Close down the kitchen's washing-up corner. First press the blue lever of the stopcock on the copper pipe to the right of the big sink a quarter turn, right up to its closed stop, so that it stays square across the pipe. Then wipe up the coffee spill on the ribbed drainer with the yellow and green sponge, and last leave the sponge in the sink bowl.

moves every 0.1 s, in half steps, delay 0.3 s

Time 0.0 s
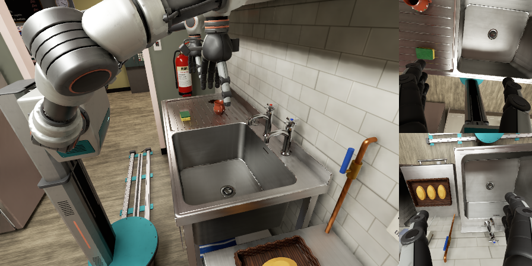C530 R510544387500600500477500597126t500425645i523574647m500574647r477574647e449508335 L494561511500600500523500403126t500576645i523426647m500426647r477426647e424516554

hold
R506504501500500497500
R517510502501500492500
R530520502503500485500
R544528504505500478500e508524481
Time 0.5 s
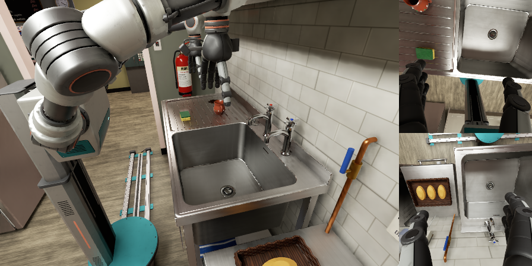C530 R510544387501600500477500597126t500425645i523574647m500574647r477574647e449509334 L494561511500600500523500403126t500576645i523426647m500426647r477426647e424516554

R555534505508500471500e511534476
R561540506507500467500e510536474
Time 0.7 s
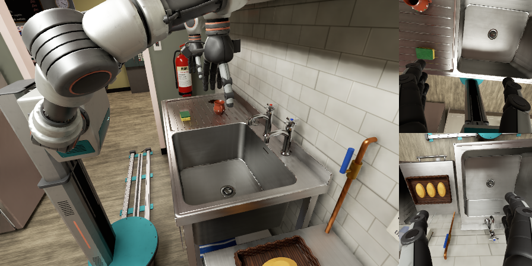C530 R512546388505600501477500597126t500425645i523574647m500574647r477574647e450509334 L494561511500600500523500403126t500576645i523426647m500426647r477426647e424516554

R563542506508502465500e510540471
R566542506510500464500e509540473
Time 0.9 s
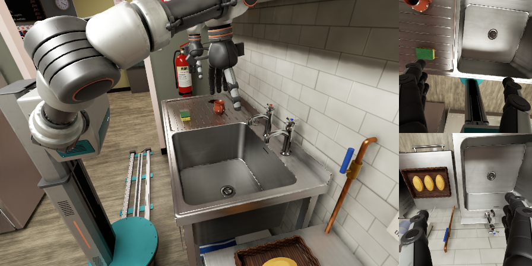C530 R520550389517598504477500597126t500425645i523574647m500574647r477574647e451513331 L494561511500600500523500403126t500576645i523426647m500426647r477426647e424516554

R566542506509500463500
R566542506507500464500
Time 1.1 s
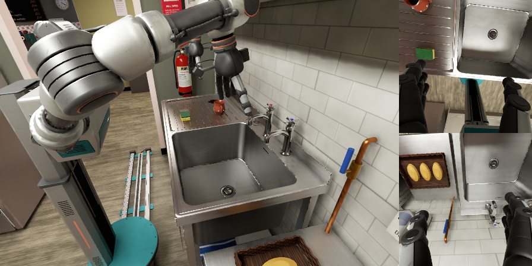C530 R525554389526596505478501597126t500425645i523574647m500574647r477574647e452515330 L494561511500600500523500403126t500576645i523426647m500426647r477426647e424517554

R565542507508500465500
R566544506510500464500
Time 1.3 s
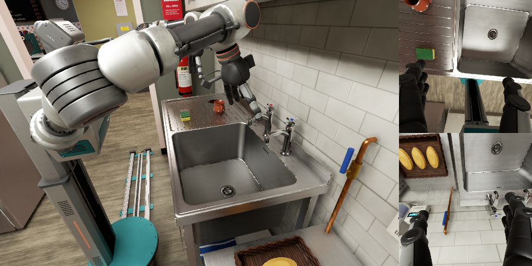C530 R535560390542590509478501598126t500425645i523574647m500574647r477574647e453521326 L494561511500600500523500403126t500576645i523426647m500426647r477426647e424516554

R566546506509500463500
R566546506507502464500
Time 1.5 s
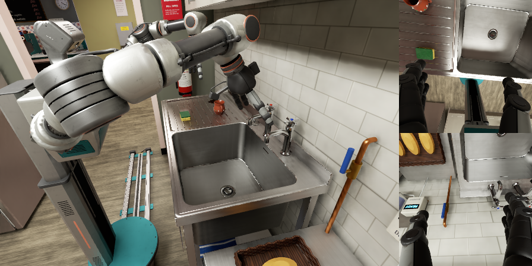C530 R541563391551586511478501598126t500425645i523574647m500574647r477574647e454523325 L494561511500600500523500403126t500576645i523426647m500426647r477426647e424516554

R566544506507502464500e514518504
R567544508509500463500e518526506
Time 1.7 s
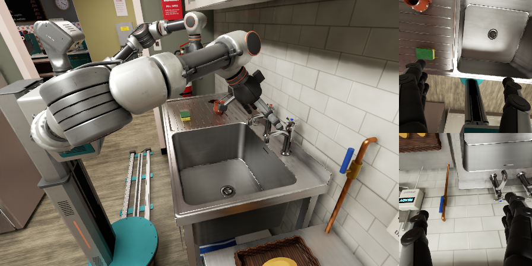C530 R548568391562578513478500598126t500425645i523574647m500574647r477574647e455526324 L494561511500600500523500403126t500576645i523426647m500426647r477426647e424516554

R567544508509500463500e524544504
R566546506507500464500e528552506
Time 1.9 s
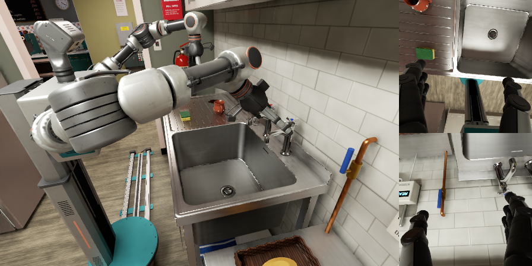C530 R558574392574566515480501598126t500425645i523574647m500574647r477574647e457530324 L494561511500600500523500403126t500576645i523426647m500426647r477426647e424516554

R568546505508500465500e532566508
R569546506508500465500e533582509
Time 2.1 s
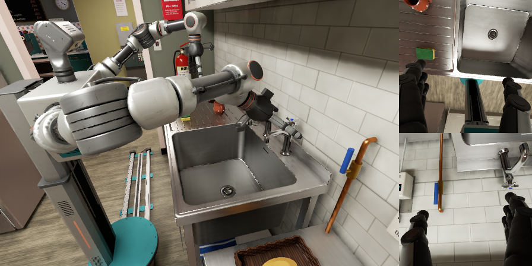C530 R564577393580557516480500598126t500425645i523574647m500574647r477574647e458532325 L494561512500600500523500403126t500576645i523426647m500426647r477426647e424517554

R563544506508500465500e532594511
R556538506506500469500e524594511
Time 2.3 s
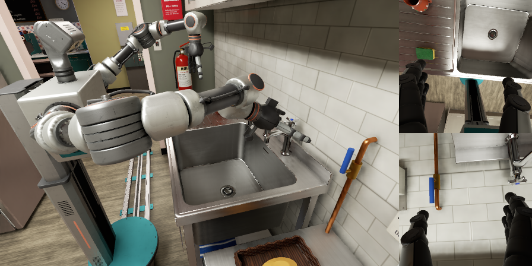C530 R573583394588543519479500598126t500425645i523574647m500574647r477574647e464541326 L494561511500600500523500403126t500576645i523426647m500426647r477426647e424516554

R544528504506502475500e517580512
R531520501504502482500e510562510
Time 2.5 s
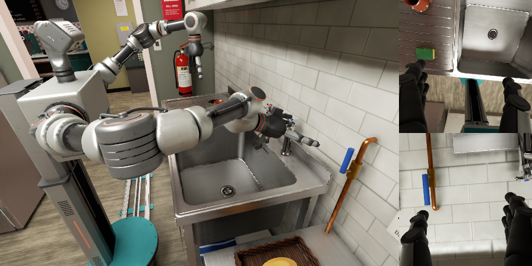C530 R579587395592534519479500598126t500425645i523574647m500574647r477574647e465546327 L494561511500600500523500403126t500576645i523426647m500426647r477426647e424516554

R517512502501500489500e505538506
R506504501e502512503
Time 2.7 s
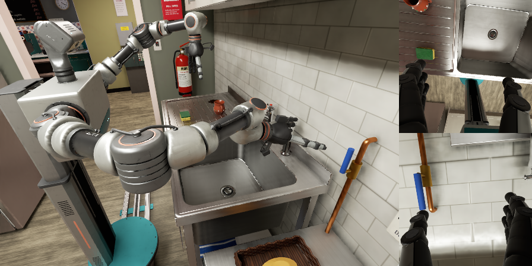C530 R585591395595524520479500598126t500425645i523574647m500574647r477574647e468556328 L494561511500600500523500403126t500576645i523426647m500426647r477426647e424517554

hold
hold
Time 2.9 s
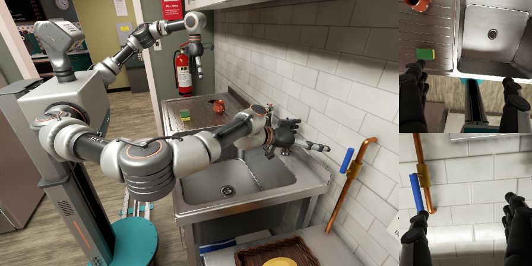C530 R588592396596519520480500598126t500425645i523574647m500574647r477574647e470563329 L494561511500600500523500403126t500576645i523426647m500426647r477426647e424516554

R503502500
R516502500
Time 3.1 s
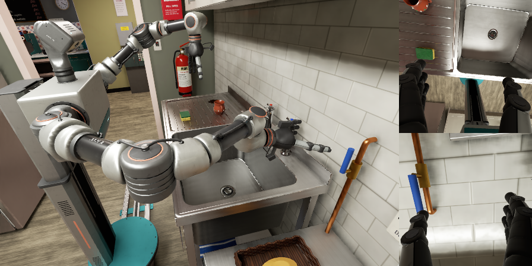C530 R588592396596518520479500598126t500425645i523574647m500574647r477574647e470564330 L494561511500600500523500403126t500576645i523426647m500426647r477426647e424517554

R530502502e512520518 Le498500501
R544504504e516530530
